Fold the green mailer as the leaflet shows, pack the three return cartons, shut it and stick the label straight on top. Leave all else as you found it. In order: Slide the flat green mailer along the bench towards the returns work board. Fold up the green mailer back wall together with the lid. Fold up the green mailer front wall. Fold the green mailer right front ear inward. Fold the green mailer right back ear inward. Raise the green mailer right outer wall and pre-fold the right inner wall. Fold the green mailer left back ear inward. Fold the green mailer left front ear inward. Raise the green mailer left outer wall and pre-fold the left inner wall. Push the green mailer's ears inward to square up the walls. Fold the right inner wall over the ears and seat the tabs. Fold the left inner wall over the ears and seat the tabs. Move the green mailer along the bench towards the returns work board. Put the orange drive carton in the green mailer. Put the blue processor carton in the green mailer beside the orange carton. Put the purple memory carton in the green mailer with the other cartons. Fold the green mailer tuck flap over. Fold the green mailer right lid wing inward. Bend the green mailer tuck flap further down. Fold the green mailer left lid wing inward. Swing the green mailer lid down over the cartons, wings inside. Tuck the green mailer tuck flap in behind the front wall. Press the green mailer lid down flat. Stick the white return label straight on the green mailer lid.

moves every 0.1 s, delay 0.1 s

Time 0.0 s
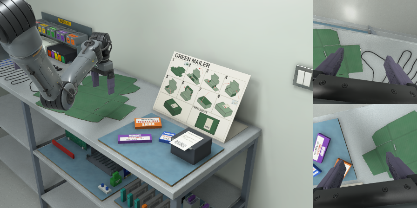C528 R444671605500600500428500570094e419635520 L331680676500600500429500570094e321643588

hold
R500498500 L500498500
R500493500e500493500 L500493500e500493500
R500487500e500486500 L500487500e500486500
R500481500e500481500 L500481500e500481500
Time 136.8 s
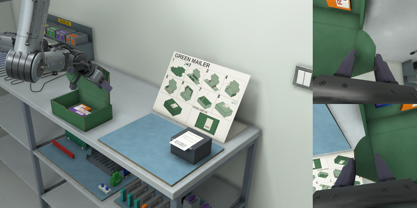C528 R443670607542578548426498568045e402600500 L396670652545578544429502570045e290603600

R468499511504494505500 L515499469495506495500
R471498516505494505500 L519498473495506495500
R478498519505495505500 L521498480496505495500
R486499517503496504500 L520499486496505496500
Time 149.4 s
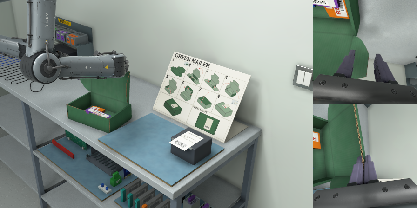C528 R459652620495547588529416546006e413604505 L406671649544578545427502569045e297606608

L500498503500501500500
hold
hold
L510501503500499500500
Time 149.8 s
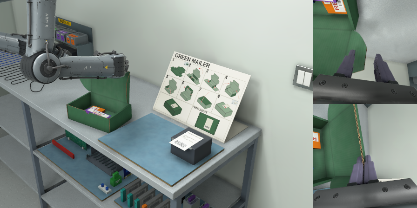C528 R459652620495547588529416546006e413604505 L406670650545578544429502570045e297605608

L520502505500498500500
L519501501500495500500
L510500495500491501500
L504500492500488501500
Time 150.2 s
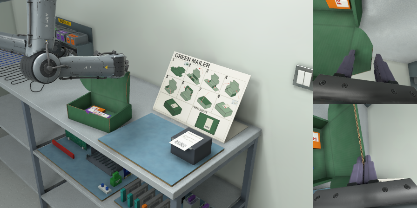C528 R459652620495547588529416546006e413604505 L412670651542578547425502566045e306608607

L502499491500487501500e522503492
L503499483500492500500
L506498476499498498500
L511498472498502496500
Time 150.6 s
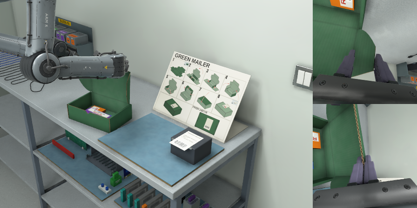C528 R460652620496547588529416546006e412604505 L413670645535578552416501554045e312608602

L517498473497505495500
L523497476497506494500
L526498481497506493500
L525499488497505495500
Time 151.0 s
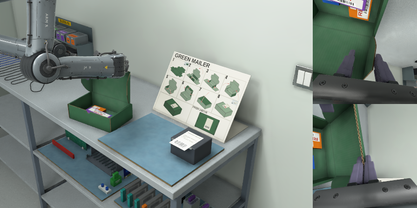C528 R459652620495547588529416546006e413604505 L421669634544577547420510559045e314608598

L520500494497504497500
L512500498
L502500499
L493500500501499500500
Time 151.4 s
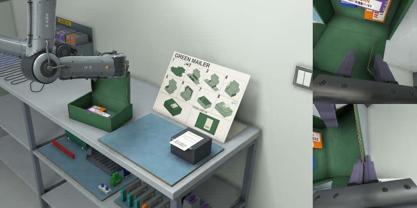C528 R459652620495547588529416546006e413604505 L428669631548577542423514562045e317609598

R499500501500500500534 L485500502501498501500e490500503
L479501507502497504500
L475500512502495505540
L471496508499492501540
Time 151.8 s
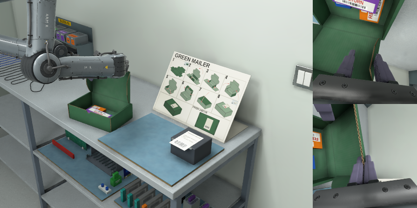C528 R459652620495547588529416546007e413604506 L421669633544577546420510559045e312608599

R502500498 L468491503494490496540
R509498490 L472488507489487491540
R517496482 L479485515486485488540
R525495478498499498500 L484483519484484487528
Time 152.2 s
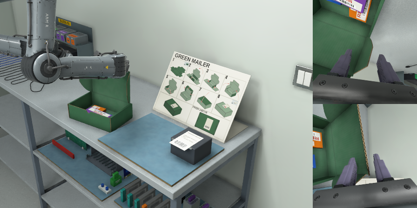C528 R461651617495547588529416546040e415603503 L408664637542579544413523543074e300606596

R528497478496498495540 L485484520484484487500
R526501487492496490540 L493488523484484488500
R522507497487493485540 L502493525483484489500
R519509505485491483540 L517499528484485490500
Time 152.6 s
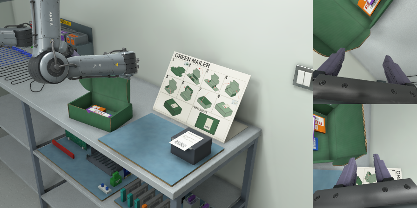C528 R472651609496556583517419556050e425602500 L404658647547581534412546511094e299605589

R515511507484490483537 L528506524485487491500e546507495
R510512508484489484500 L529503508490492494500
R503511509485489486500 L522498493496496498500
R494511507488490489500 L512498490
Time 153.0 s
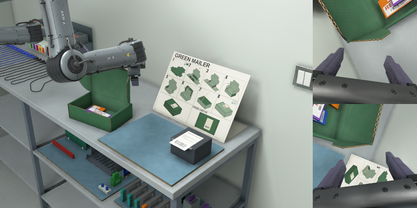C528 R478656613500575567488434574094e437602504 L415659653551582527417555488094e313607587

R490509506491492492500
R493505504495496495500
hold
R500500500
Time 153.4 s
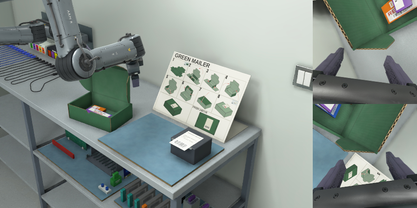C528 R475659615502582557475445580094e439603506 L417659652550582527417555487094e313607588

hold
hold
hold
R489500505 L509501493
R477501510 L518502485
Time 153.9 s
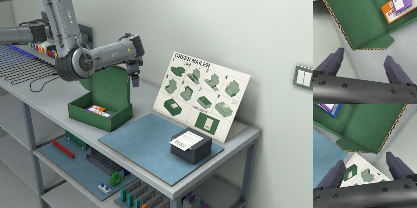C528 R475659615502582557475445580094e438603507 L417659651550582527417555487094e314607588

R470502509 L520502479
R469504503 L517504475
R473510493 L506510474500501500500
R479516484500499500500 L495516475501502500500
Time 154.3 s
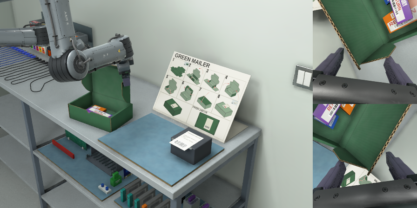C528 R462660618502582558475445579094e431603505 L425660641550582527417555487094e315607587

R483520480500497498500 L490521476502503501500
R485522481500495497500 L490522478503505502500
R487523483500492495500 L492523481505509503500
R488525484500489492500 L493525483507511503500
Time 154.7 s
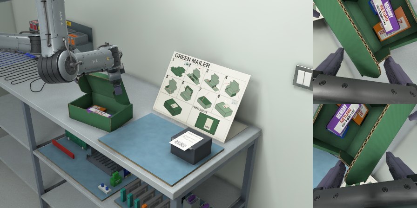C528 R455669610502582557468446578094e427601497 L420670631550582527415553495094e310606586

R489527485500487491500 L494527484508513504500e490501511
R491527488500487490500 L494527486508513505500
R493522493500488491500 L496522491507512504500
R495515495500490493500 L499515494506510503500
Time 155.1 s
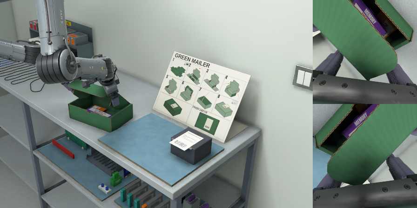C528 R450681605503582557446453570094e429599494 L417681625551582527414548518094e307607590

R497508498500493495500 L500508497507504501500
R498504500500495497500 L500505498508499498500
R498502500499496498500 L499504499508498495500
R499501501500497498500 L499504500506498494500
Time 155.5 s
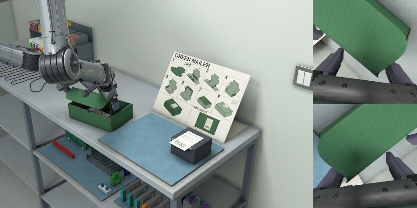C528 R449684604502582558436457564094e431599494 L417685624553578534416546527094e307607590

R499501501500498498500 L498505500502500495500
R500498499500498498500 L499505500497502496500
R504487495 L499503501493503499500
R507477489500498499460 L500503501491505502500
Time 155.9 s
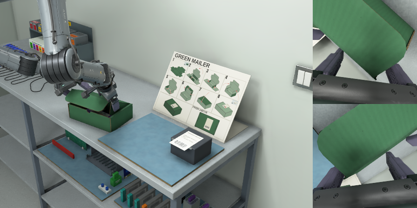C528 R449683603502582557433459562094e432598492 L417686624559573534419552528094e305607592

R500473482499490496460 L501504500488508503500
R492474479499481492460 L501504500486509504500
R484481481500476489500 L501504501485510505500
R478489483501474489460 L501504500486510505500
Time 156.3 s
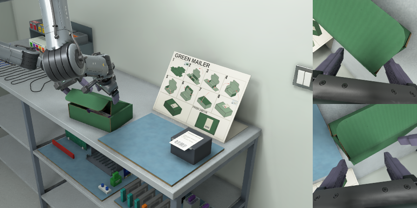C528 R448672596498582557419466547071e439590482 L417686624557581513419553527094e305607598

R476492485501474489460 L500504500488508504500
R477493485501474489460 L499504500491506503500
R476494486502473489465 L499503500495504502500
R476495488503473489500
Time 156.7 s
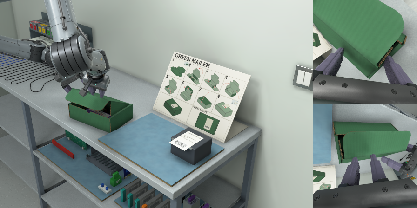C528 R437668589490583555402482510014e446584478 L418687624553585494419552528094e309608601

R475498491503474489500
R475500495504474490500 L499502500500500500500
R474503500504473490500
R474506505505473489500
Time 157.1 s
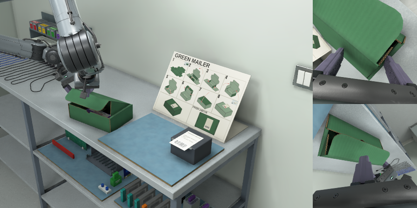C528 R426668587482582553405499469000e450583479 L418687624552585493419552528094e310608601

R473510511506474490500
R473513515506475491500
R474514518506475491500
R475514518506476491500
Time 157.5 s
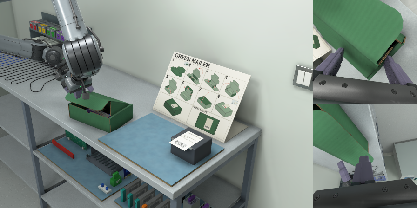C528 R414673592473582551426516435000e450590488 L418687624552585493419552528094e310608601

R479512516505480492500
R483510512504485494500
R491506506503491497500
R497501502
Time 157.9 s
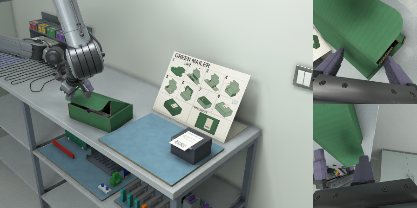C528 R406678599468581549448529419000e449595495 L417687624552585493419552528094e310608601

hold
hold
R502508504500502500500 L499503500500500497500
R504515509500503500500 L498504500499500495500
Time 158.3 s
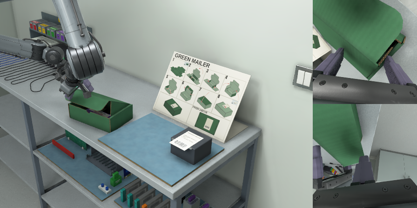C528 R406678599468581549449529419000e449595496 L418687624553585493420553528094e309608601

R506517512 L497505500498500494500
R508516512 L497507500498500495500
R510514514 L497507500499500497500
R511511515
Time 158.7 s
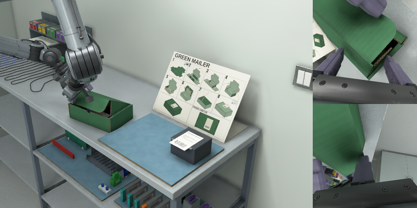C528 R409685604469581550447529420000e447598502 L417686624559580491424559526093e308608601

R511507516
R510504515
R507501509
R503500503
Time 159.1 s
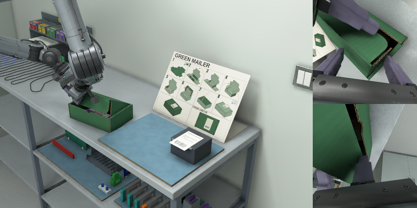C528 R413688610469581550447529420000e448600507 L417686624559580490424559526093e308608601

hold
hold
R501502500 L499509499501502501500
R501504499500501500500 L500510498502503504500
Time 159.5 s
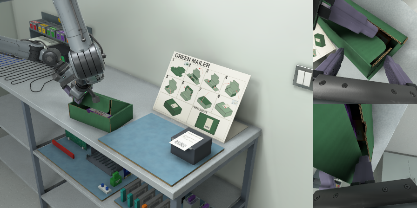C528 R413689610469581550447529420000e448600507 L417687624558581490423558527093e308608601

R501505498 L500511497503504507500
R501505497 L500511497503505508500
R500504497 L500511497503505507500
R500503497 L500511497503504506500
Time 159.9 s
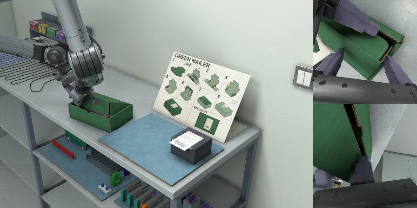C528 R412691609469581550447529420000e447601507 L418688623548587491419548534093e312608603

R500501496 L500509497503503506500e507500509
R501498494 L500508497502503506500
R501497494 L500507497502502506500
R501498494 L500506497502502505500
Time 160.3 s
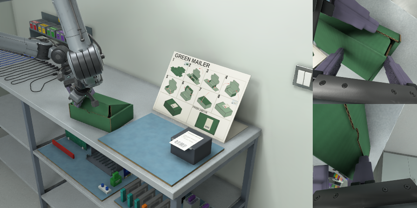C528 R413691607469581550447529420000e447600505 L418689623540591492416539538094e315609606

R500499495
hold
hold
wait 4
R499501499 L499503498500500501500
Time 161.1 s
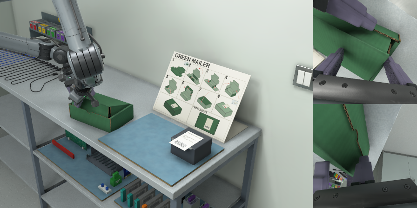C528 R413691606469581550447529420000e447599504 L418689623538592493416537539094e316609606

hold
hold
R500500499 L499503499500500500500
R501499497
R507495488
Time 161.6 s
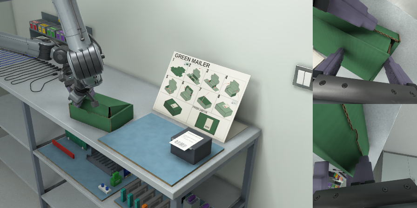C528 R412691606469581550447529420000e447599504 L418689623538592493416537539094e316609606

R513491478
R520488470500500498500
R525485467501501497526 L500503499500500501500
R530484466503501494500 L500504498502501505500
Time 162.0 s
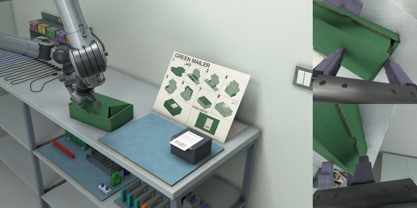C528 R419686596471581550447530421000e454591493 L418689623537592493416537539094e316609606

R535484467504501490500 L501506497504502509500
R538484468505502487500 L502508496505502513500
R540484470505502486500 L502508496506503516500
R540484470505502485500 L502509496507503516500
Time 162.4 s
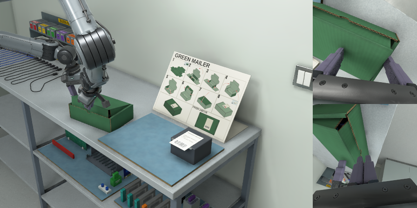C528 R434679581485582556451543424020e461577480 L419691622523597499413521544094e324608610

R541483470505502485500 L501508497507502515500
R540484469505503486500 L501506498506501512500
R541484470505504486500 L501504499504500509500
R539485470505504486500
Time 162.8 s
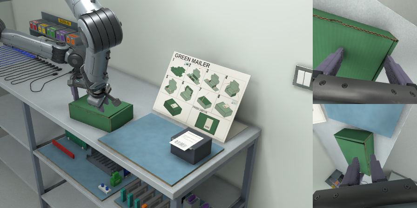C528 R452671567506579561460558429026e466562472 L419694621503600509412499547094e334607614

R541485469505504487500 L501499499501500501500
R541486469505505488500 L501488500
R541487470506506489500 L502476502501500500460
R540488470507506490500e508486500 L505467506502500499460
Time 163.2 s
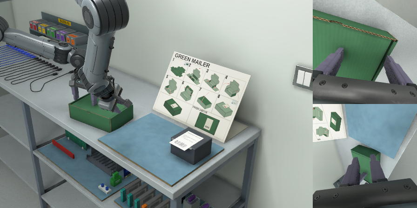C528 R470665553524572565468570436026e470551469 L420691621501599510412496547094e333607614

R540488469508507491500e513489506 L509462508503501497460
R541487469509507492500e511493507 L514459510505501496500
R541488469509507493500e503497502 L515459512506501496460
R540489469510507493500e495501496 L515459513505502496462
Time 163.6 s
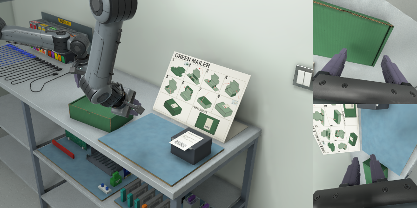C528 R487659538539559570472580448026e474547471 L424674625506599516412498548065e331607618

R540490469510507494500 L515459512505502496500
R539490469510507494500 L515459512506501496500
R538490470510507494500 L515461512506501497500
R531492475508505496500 L512468510504501497500
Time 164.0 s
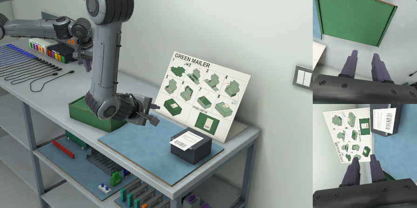C528 R504654524552544573476590463026e469550468 L431655630513596524413500550035e334605624

R522494482506504497500 L509475507503501498500
R512496491 L505487504
R503499497501501499500 L501496501501500500500
L500500500
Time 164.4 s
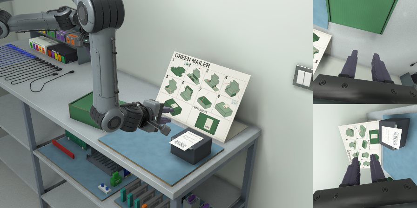C528 R512652517557537574478593471026e467553467 L434646632515595527414500551035e336604626

hold
hold
hold
R501501501
hold
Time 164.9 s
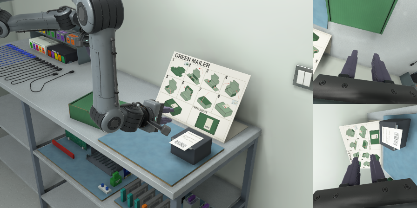C528 R512652517557536574478593471026e466553467 L434646632516595527414500551035e336604626

hold
R500500500
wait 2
R500501500 L500502500
R500507500e500507500 L500507500e499507499
